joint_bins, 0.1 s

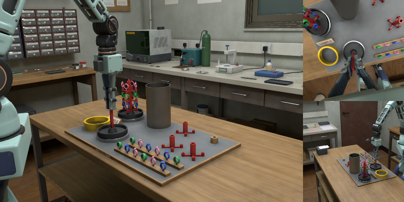R joints -30 21 10 114 -5 45 19, 369 273 140, 0 1 -100, 40 -91 -1, 8. Torso joints 403. Base. Camera 215 -782 429, 27 93 -26, 96 -29 -3

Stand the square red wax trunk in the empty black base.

128 128 128 128 128 128 128 56 128 128 128 128
